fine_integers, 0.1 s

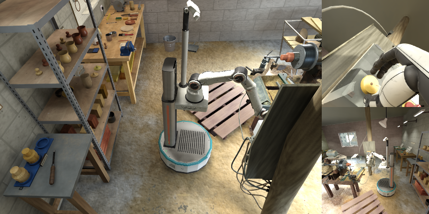R 688 -348 245, 14 -99 0, 13 2 99, 56, tips 21 28 177, 34 105 178, 9 105 177, -14 57 94, -30 55 85. Base. Camera 74 -1333 1387, -17 67 -72, 98 19 -5
68844,-34785,24513,15595,2187,52,5606,2116,2790,17688,3376,10530,17770,862,10521,17738,-1385,5713,9406,-2985,5529,8452,0,0,0

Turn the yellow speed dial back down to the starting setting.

69048,-34809,24528,15583,2185,43,4830,2116,3390,17688,3376,10130,17870,862,10121,17838,-1394,5717,9326,-2981,5533,8388,-8,-4,2
